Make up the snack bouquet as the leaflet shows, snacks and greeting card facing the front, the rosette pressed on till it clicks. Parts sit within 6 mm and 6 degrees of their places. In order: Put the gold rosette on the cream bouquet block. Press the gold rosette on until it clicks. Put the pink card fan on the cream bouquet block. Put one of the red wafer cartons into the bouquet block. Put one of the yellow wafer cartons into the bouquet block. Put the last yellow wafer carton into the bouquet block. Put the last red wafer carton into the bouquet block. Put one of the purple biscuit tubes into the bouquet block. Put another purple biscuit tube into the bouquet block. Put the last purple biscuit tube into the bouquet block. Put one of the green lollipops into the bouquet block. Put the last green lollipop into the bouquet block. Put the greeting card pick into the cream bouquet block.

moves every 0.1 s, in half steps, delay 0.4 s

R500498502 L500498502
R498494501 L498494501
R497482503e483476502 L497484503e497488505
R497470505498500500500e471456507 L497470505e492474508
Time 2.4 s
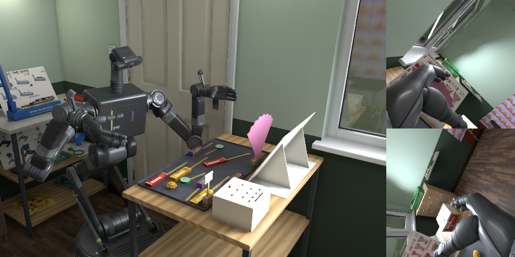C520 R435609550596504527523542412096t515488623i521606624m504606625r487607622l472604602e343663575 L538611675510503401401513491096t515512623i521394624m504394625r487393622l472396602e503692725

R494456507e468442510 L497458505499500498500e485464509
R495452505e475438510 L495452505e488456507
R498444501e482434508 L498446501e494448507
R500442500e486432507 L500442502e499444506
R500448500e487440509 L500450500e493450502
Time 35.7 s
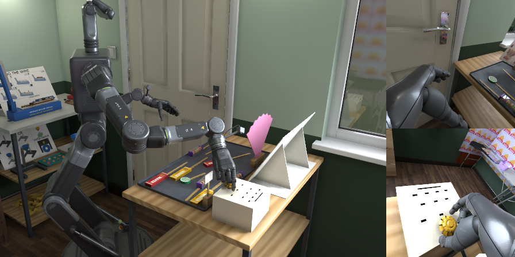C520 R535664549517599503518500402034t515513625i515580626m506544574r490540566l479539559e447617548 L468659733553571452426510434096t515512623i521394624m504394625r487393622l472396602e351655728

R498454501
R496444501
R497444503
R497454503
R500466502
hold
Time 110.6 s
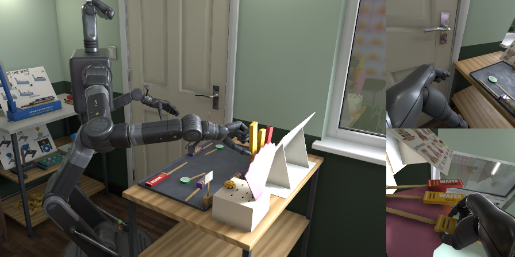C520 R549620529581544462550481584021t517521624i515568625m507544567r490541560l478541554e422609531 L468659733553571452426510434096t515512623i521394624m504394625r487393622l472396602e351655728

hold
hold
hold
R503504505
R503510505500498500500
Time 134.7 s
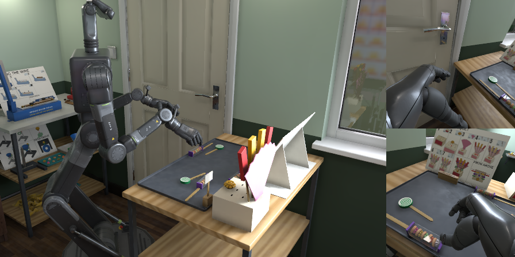C520 R503674669531588536586490451026t515519624i515575626m506543574r490540566l478539560e412660612 L468659734553570452426510433096t515512623i521394624m504394625r487393622l472396602e351655728

hold
R502498499500500500500
hold
R504502501
R503510503e512500495
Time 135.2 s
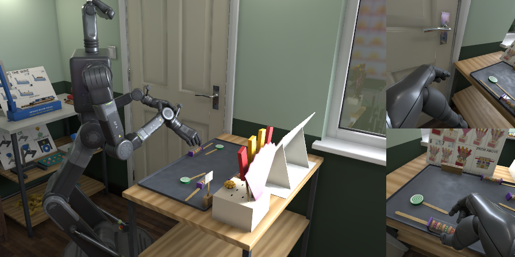C520 R503678679530586542582500443026t515519624i515575626m506543574r490540566l478539560e418658615 L468659734553570452426510433096t515512623i521394624m504394625r487393622l472396602e351655728

R506520508e521498489
R510532511502502500500e528496487
R510536511e530494487
R510536509e525494490
R507530506e516496496
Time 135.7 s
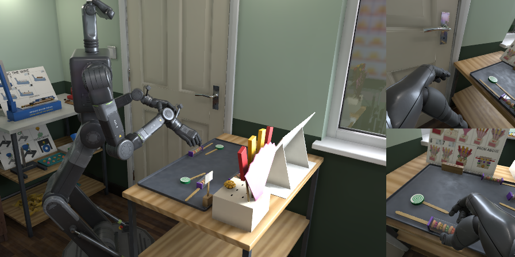C520 R503679679530586542582499443026t515519624i515575626m506543574r490540566l478539560e419658615 L468659734553570452426510434096t515512623i521394624m504394625r487393622l472396602e351655728

R505518505
R501510502
hold
hold
Rt500503500i500497500
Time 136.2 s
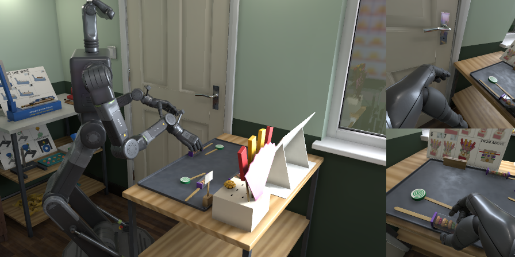C520 R505687682530586542582500442026t515519624i515575626m506543574r490540566l478539560e425657612 L468659734553570452426510433096t515512623i521394624m504394625r487393622l472396602e351655728

Rt500505500i500495500
Rt500505500i500494500
Rt500505500i500494500
Rt500504500i500494500
Rt500504500i500494500
Rt500499500i500494500
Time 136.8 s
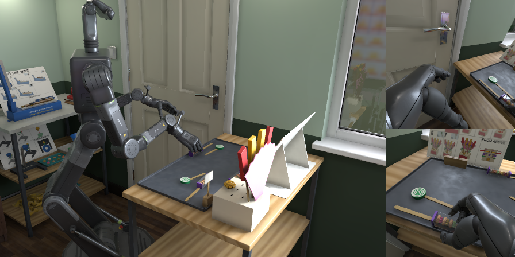C520 R505688682530586542582500442021t515522624i515572626m506543574r490540566l478539560e425657612 L468659734553570452426510434096t515512623i521394624m504394625r487393622l472396602e351655728

Rt500502499i500497499
Rt500504499i501496499m500500499r500500498l500500498
R502496499t500506499i501496499m500500497
R502488499i500496499r500500497l501500497
R502474499m500500497r500501498l501501498e516496494
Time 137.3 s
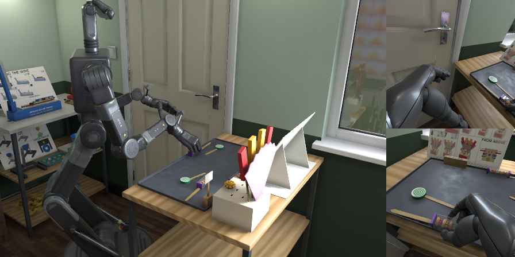C520 R505688682530586542582500442015t516525625i515565626m506543574r490540566l478539560e425657612 L468659734553570452426510434096t515512623i521394624m504394625r487393622l472396602e351655728

R500462498r500501498e528492487
R503452497e527492490
R502448499e518492501
R502456500
R500468500
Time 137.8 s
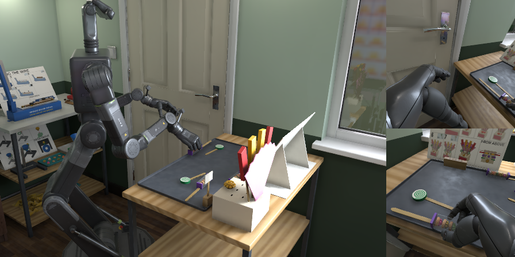C520 R505685682530586542582500442013t515526624i515564626m506543570r490540563l479540557e426657612 L468659734553570452426510433096t515512623i521394624m504394625r487393622l472396602e351655728

R500484498
hold
hold
hold
hold
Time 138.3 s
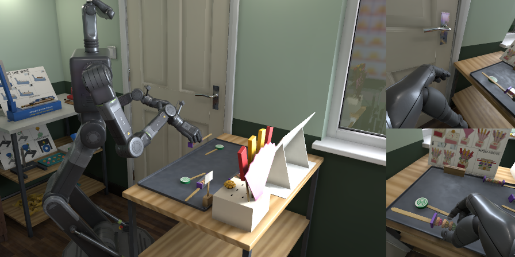C520 R505674682530586542582500442013t515526624i515564625m506543570r490541562l479540556e430655611 L468659734553570452426510434096t515512623i521394624m504394625r487393622l472396602e351655728

R500500498
R501500496
hold
R501500496
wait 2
R504494491496496501500e515496489
R509486480491492502500e529492474
R518474463484488500500e546484458
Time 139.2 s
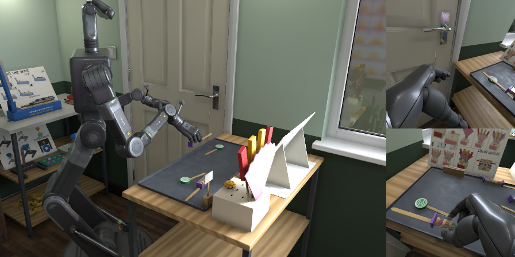C520 R505674682530586542582500442013t515526624i515564625m506543570r490541562l479540556e430655611 L468659734553570452426510433096t515512623i521394624m504394625r487393622l472396602e351655728

R523466450479484501500e547480452
R529460437473478501500e546476448
R532456432471476501500e535480451
R532454430469474500500e533478451
R531454429471474501500e536472447
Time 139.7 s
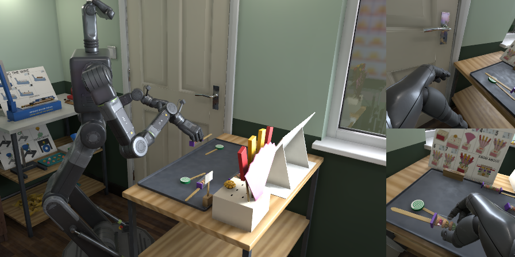C520 R507671677527589537585495448013t515526624i515564625m506543570r490541562l479540556e435654607 L468659734553570452426510433096t515512623i521394624m504394625r487393622l472396602e351655728

R531456429471474501500
R531458429469474500500
R532458430469474500500
R532456430469474500500
R531458429471474499500
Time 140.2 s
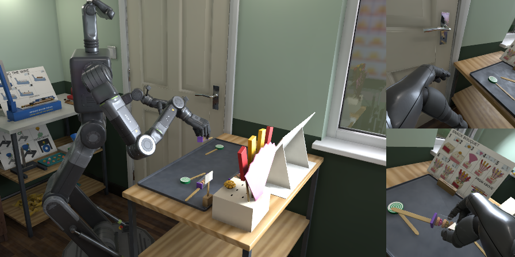C520 R515661659520596518594486470013t515526624i515564625m506543570r490541562l479540556e445648594 L468659734553570452426510434096t515512623i521394624m504394625r487393622l472396602e351655728

R531460429471474499500e523452436
R531460429471472499500
R532460430471472499500
R532460430471472499500
R532460430471474499500
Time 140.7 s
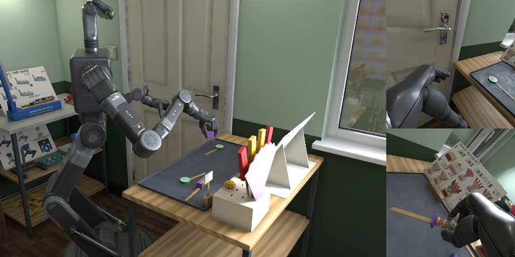C520 R522650640519598496598481497013t515526624i515564625m506543570r490541562l479540556e453638579 L468659734553571452426510434096t515512623i521394624m504394625r487393622l472396602e351655728

R530460431472474497500
R531460429470474496500
R532462430470472496500
R532464432472472495500
R532466432472474495500
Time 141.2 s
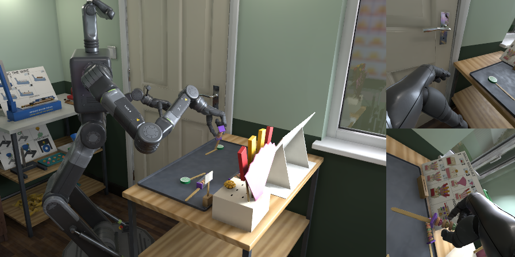C520 R530640621523594476595483525013t515526624i515564625m506543570r490541562l479540556e456625564 L468659733553571452426510434096t515512623i521394624m504394625r487393622l472396602e351655728

R530468431470474494500
R530470431470474494500
R530474431470474494500
R530478431470474494500
R531480429469474494500
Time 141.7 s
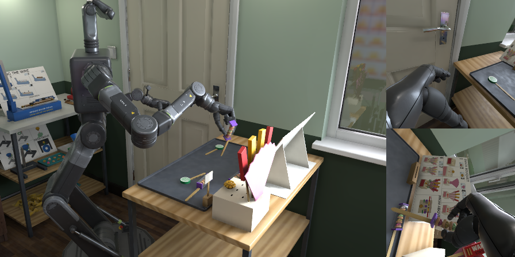C520 R539631603534585460586490551013t515526624i515564625m506543570r490541562l479540556e455614552 L468659733553571452426510434096t515512623i521394624m504394625r487393622l472396602e351655728

R531484429469476494500
R531488429470476494500
R529492427470474494500
R529494427471476493500
R526500432473478493500
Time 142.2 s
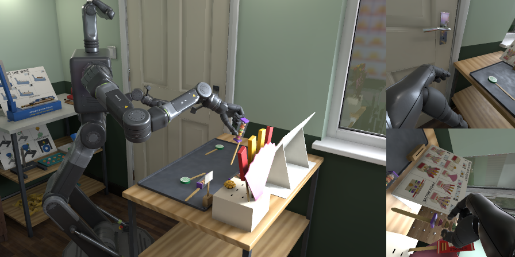C520 R547625584548571448571502570013t515526624i515564625m506543570r490541562l479540556e450605543 L468659733553571452426510434096t515512623i521394624m504394625r487393622l472396602e351655728

R521510443476482496500
R515516458482486497500
R509520471490492498500
R504518485
R501516494498500500500
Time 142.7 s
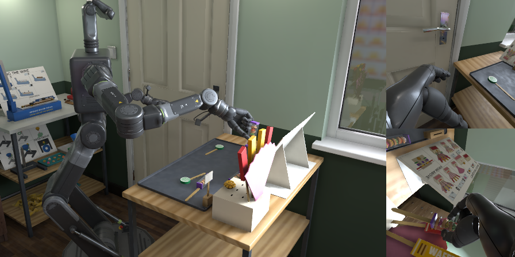C520 R554623565563554444556518581013t515526624i515564625m506543570r490541562l479540556e445598537 L468659733553571452426510434096t515512623i521394624m504394625r487393622l472396602e351655728

hold
hold
hold
hold
hold
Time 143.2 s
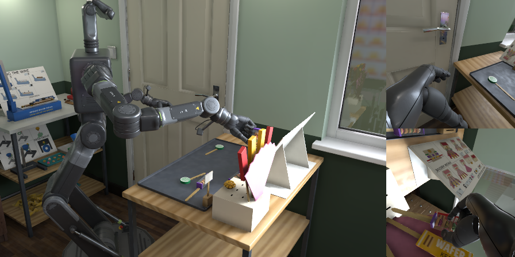C520 R556628559566550444553523582013t515526624i515564625m506543570r490541562l479540556e443598536 L468659733553571452426510434096t515512623i521394624m504394625r487393622l472396602e351655728

hold
R499496506
hold
hold
R501498502
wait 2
R500502500
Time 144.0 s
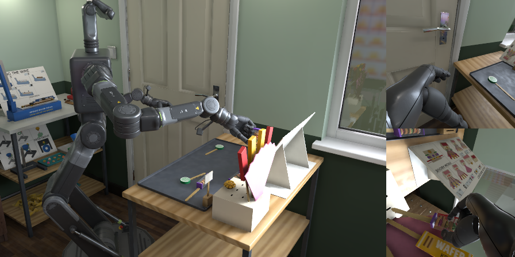C520 R556628560566550443553523582013t515526624i515564625m506543570r490541562l479540556e443598536 L468659733553571452426510434096t515512623i521394624m504394625r487393622l472396602e351655728

R498506500499498498500
R496508499
R498508500
R500504500
hold
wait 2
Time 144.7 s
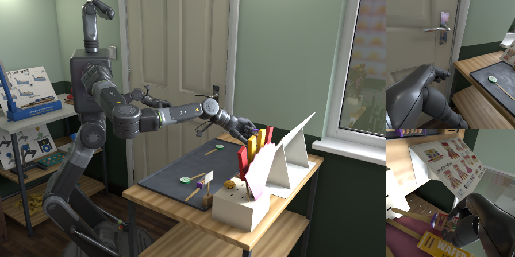C520 R556629559567549444552523582013t515526624i515564625m506543570r490541562l479540556e442598535 L468659733553571453426510434096t515512623i521394624m504394625r487393622l472396602e351655728

R500500502
R500500500499500498500
R500502500
hold
R502502500
R502504499
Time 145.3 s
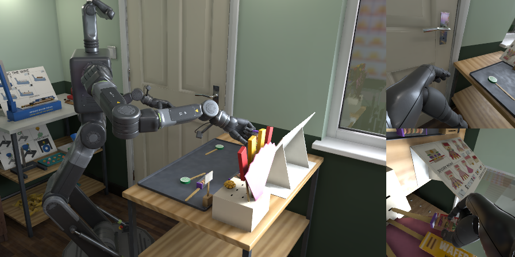C520 R556630559567549444552523582013t515526624i515564625m506543570r490541562l479540556e442598535 L468659733553571452426510434096t515512623i521394624m504394625r487393622l472396602e351655728

R502504499
R502502500
R500506502
R496508501
R496508501
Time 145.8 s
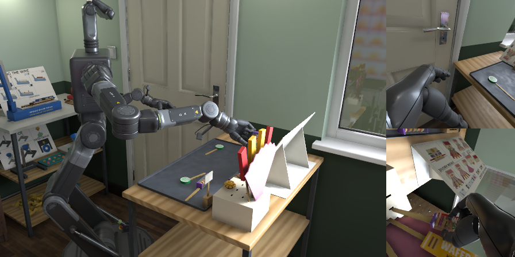C520 R556631558568547444552523582013t515526624i515564625m506543570r490541562l479540556e442599535 L468659733553571452426510434096t515512623i521394624m504394625r487393622l472396602e351655728

hold
hold
hold
R501492504
R502486507
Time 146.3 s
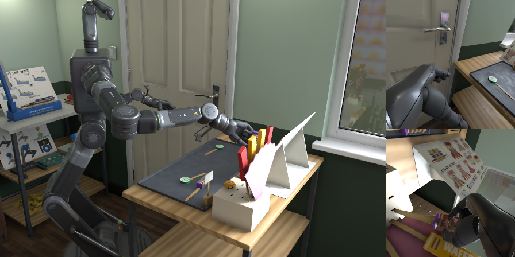C520 R556632558567548444552523582013t514526624i515564625m506543570r490541562l479540556e441599535 L468659733553571452426510434096t515512623i521394624m504394625r487393622l472396602e351655728

R500484508
R498486508
R499490506
hold
hold
hold
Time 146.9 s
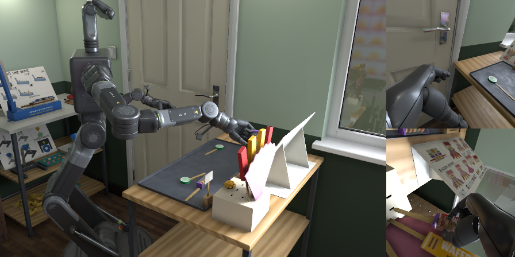C520 R556631559567548444552523582013t515526624i515564625m506543570r490541562l479540556e442599535 L468659733553571453426510434096t515512623i521394624m504394625r487393622l472396602e351655728

R500502502
R498504501
R498506500500502502500
R500504500
R502504500
R502504499498500500500
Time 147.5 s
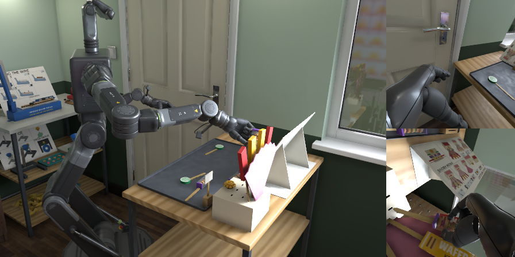C520 R556630559567548444552523582013t515526624i515564625m506543570r490541562l479540556e442598535 L468659733553571452426510434096t515512623i521394624m504394625r487393622l472396602e351655728

R503506497
R502504499
R502502500
R502502500
R500504502
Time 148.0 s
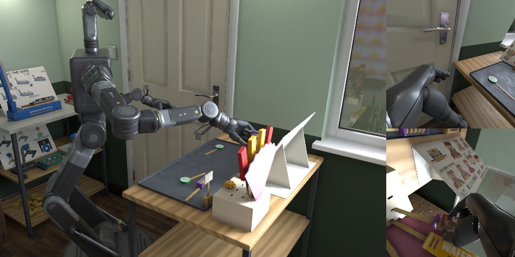C520 R556632559567548443553524581013t515526624i515564625m506543570r490541562l479540556e442599535 L468659733553571452426510434096t515512623i521394624m504394625r487393622l472396602e351655728

R498506501
R497504503
hold
R500498502
hold
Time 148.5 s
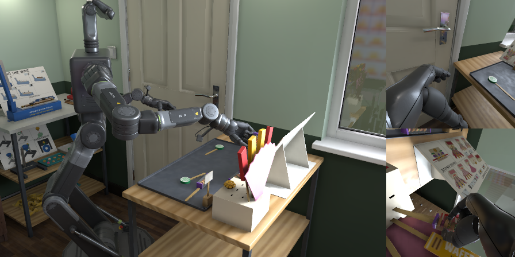C520 R556633558567548443553524581013t515526624i515564625m506543570r490541562l479540556e442599535 L468659733553571452426510434096t515512623i521394624m504394625r487393622l472396602e351655728

hold
hold
R500502502
R498508501500498500500
R498510500
R498510500e499494498
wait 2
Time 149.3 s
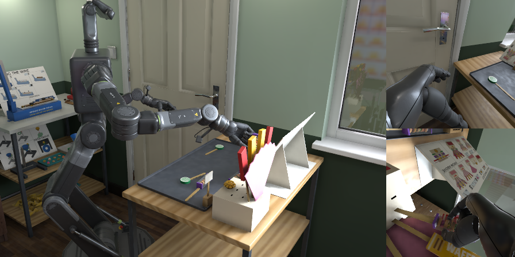C520 R556634558567548443553524581013t515526624i515564625m506543570r490541562l479540556e441599535 L468659733553571452426510434096t515512623i521394624m504394625r487393622l472396602e351655728

hold
R500504500t501506499m500500499r500500499l500500499
R499510498
R497520497
R497526495m500500499
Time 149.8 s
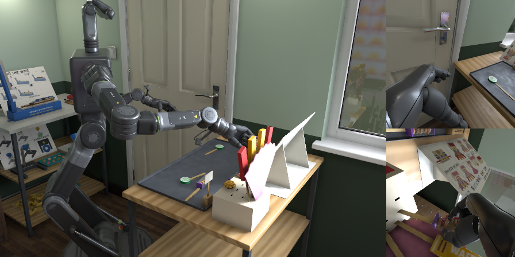C520 R555636557567548443552524582013t515526624i515564625m506543570r490541562l479540556e441599535 L468659733553571452426510434096t515512623i521394624m504394625r487393622l472396602e351655728

R497528495
R497526497
R496518499
R498510501t500504499i500496499
Rt500501500i500499500
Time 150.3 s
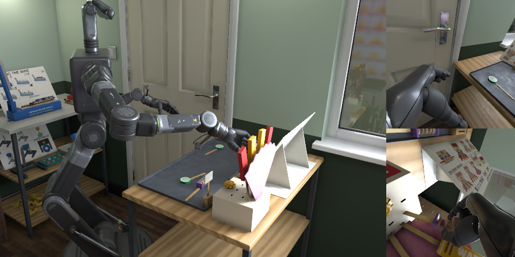C520 R555641556567548443552524582013t515527624i515565625m506544569r490541561l479540555e440600535 L468659733553571452426510434096t515512623i521394624m504394625r487393622l472396602e351655728

R500500502t500499500i500501500
Rt500499500i500501500
Rt500498500i500502500
Rt501498500i500503500
Rt501495500i500506500m500500501r500500501l500500501
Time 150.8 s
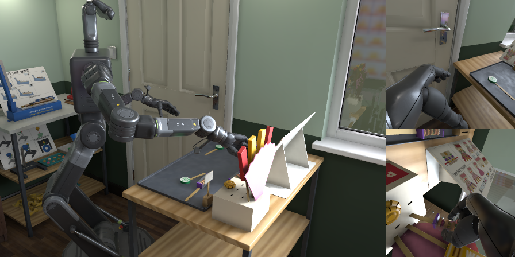C520 R554644556567548443552524582014t515526624i515565626m506544568r490541561l479540555e440601535 L468659733553571452426510434096t515512623i521394624m504394625r487393622l472396602e351655728

Rt500497500m500500502r500500502l500500502
Rm500499503
Rm500499503r500500502l500500502
Rm500500502r500500502
Rm500500502r500500502
Rm500501502r500500502l500499501
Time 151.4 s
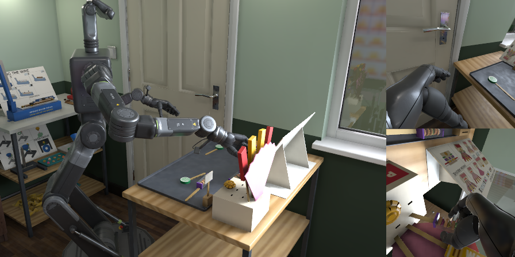C520 R554644556567548443552524582021t516521625i515571626m506543569r490540562l478540556e440601535 L468659733553571452426510434096t515512623i521394624m504394625r487393622l472396602e351655728

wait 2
R494494507l501500501
R486488515
R476482529
R471480542502498500500
R470488562506496501500
R473498580508494502500
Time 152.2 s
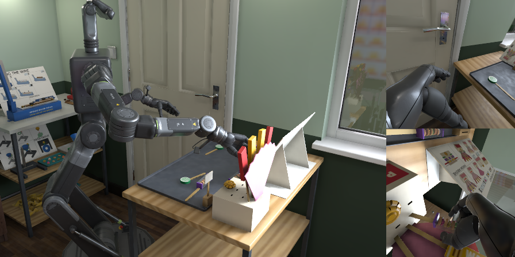C520 R554644556567548443552524582022t515521625i515573626m506543574r490540566l478539559e439601535 L468659733553571452426510434096t515512623i521394624m504394625r487393622l472396602e351655728

R483508597510490502500
R490514605514488502500
R493520610514488502500
R492520612514488503500
R492520612514488503500
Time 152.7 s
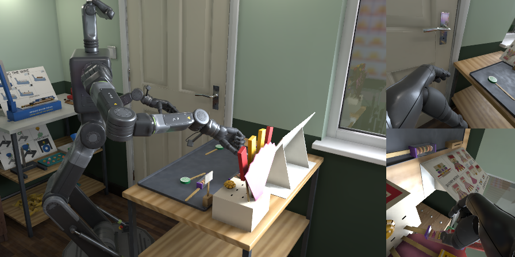C520 R547642568568550447550521584022t515521625i515573626m506543574r490540566l479539560e438600534 L468659733553571452426510434096t515512623i521394624m504394625r487393622l472396602e351655728

R491520609515488504500
R490522611516488502500
R493522610514488502500
R491522609514488503500
R491520607514488503500
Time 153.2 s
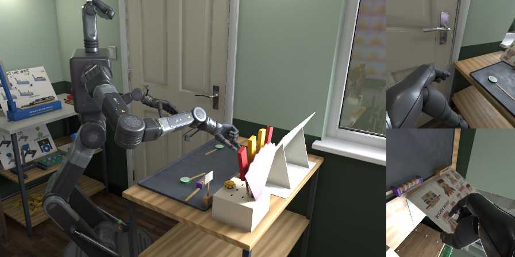C520 R545646596572557460541512591022t515521625i515573626m506543574r490540566l479539560e444611541 L468659733553571453426510434096t515512623i521394624m504394625r487393622l472396602e351655728

R491520607514488502500
R493522610514488502500
R493522610516488502500
R493520608515488504500
R491520601514488503500
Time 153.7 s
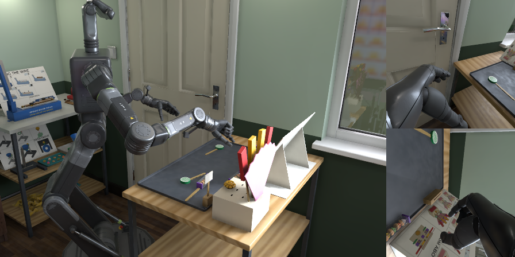C520 R543653624574563475531501595022t515521625i515573626m506543574r490540566l479539560e451622554 L468659733553571452426510434096t515512623i521394624m504394625r487393622l472396602e351655728

R492516589512490501500
R494514564508492500500
R495508542506494500500
R499504518
R499500506
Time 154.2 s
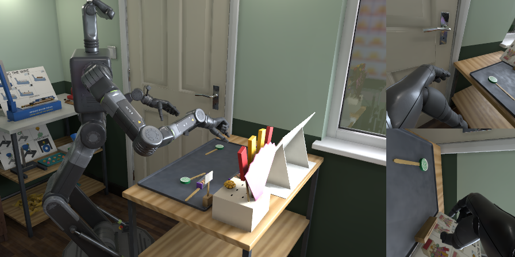C520 R541658652574567491521489597022t515521625i515573626m506543574r490540566l479539560e456631570 L468659734553571452426510433096t515512623i521394624m504394625r487393622l472396602e351655728

hold
hold
hold
hold
hold
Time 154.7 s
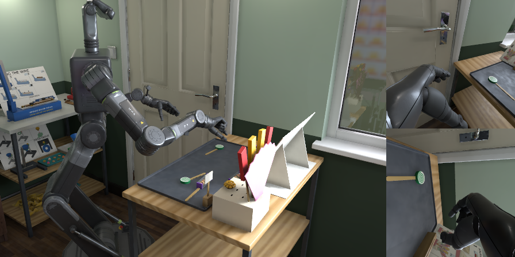C520 R540661662574567497517485597022t515521625i515573626m506543574r490540566l479539560e457633577 L468659734553571452426510434096t515512623i521394624m504394625r487393622l472396602e351655728

R500500498
R501500496
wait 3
B500500499
B500501495
B500501488
B500502481
B500503475
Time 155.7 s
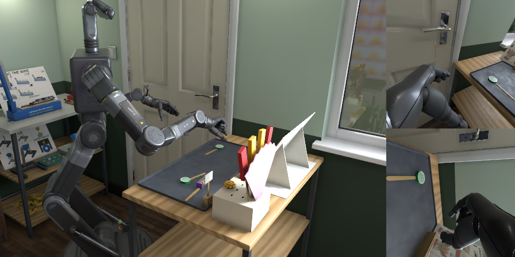C520 R540661662574567497517485597022t515521625i515573626m506543574r490540566l479539560e457633576 L468659734553571452426510434096t515512623i521394624m504394625r487393622l472396602e351655728

B500504469
B500504463
B500505458
B500506452
B500507446
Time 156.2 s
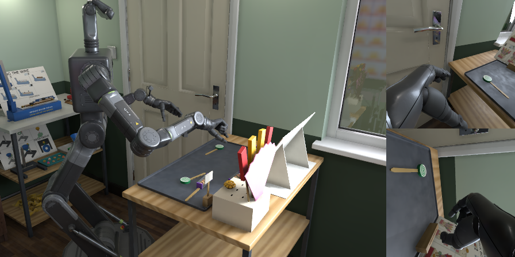C520 R540661653574567493523485596022t515521625i515573626m506543574r490540566l479539560e452633574 L473659729549571449422510438096t515512623i521394624m504394625r487393622l472396602e355655731

B500507442
B500507436
B500508432
B501509429
B501509426
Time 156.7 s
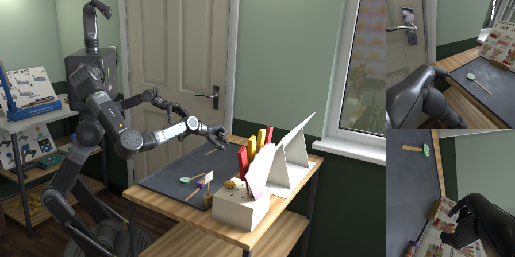C520 R536661630571567480540485591022t515521625i515573626m506543574r490540566l479539560e437633567 L483659716540571441412510453096t515512623i521394624m504394625r487393622l472396602e367655738

B500509423
R500500500 B500509419
B500510417
B501510416
B501510414
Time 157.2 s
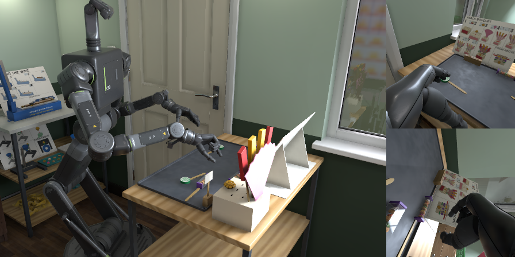C520 R523661596564567462562485577022t515521625i515573626m506543574r490540566l479539560e412633562 L494659694523571433403510477096t515512623i521394624m504394625r487393622l472396602e387655745

B501510414
B500511413
B500511413
B500510414
B501510415
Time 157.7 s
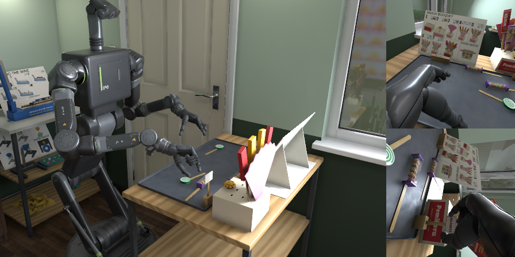C520 R497661563549567444582485554022t515521625i515573626m506543574r490540566l479539560e381633564 L500659664501571429401510508096t515512623i521394624m504394625r487393622l472396602e413655746

B501510416
B500509419
B500509422
B500509424
B501509428
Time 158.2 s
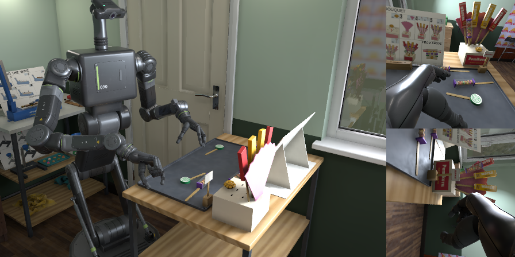C520 R461661538529567432595485525022t515521625i515573626m506543574r490540566l479539560e351633577 L495659634479571432409510539096t515512623i521394624m504394625r487393622l472396602e439655739

B500508431
B500508434
B500507439
B501507445
B500506450
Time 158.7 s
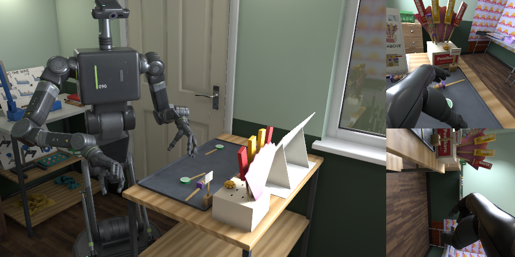C520 R424661527509567426599485498022t515521625i515573626m506543574r490540566l479539560e328633595 L484659610461571441423510563096t515512623i521394624m504394625r487393622l472396602e459655726

B500505456
B500504461
B500504467
B500503473
B500503480
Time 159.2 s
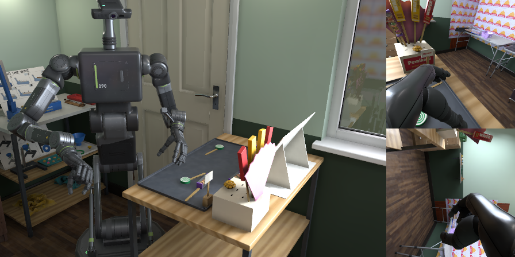C520 R395661526493567426596485477022t515521625i515573626m506543574r490540566l479539560e316633613 L471659594449571450438510578096t515512623i521394624m504394625r487393622l472396602e472655712

B500502486
B500501492
hold
hold
hold
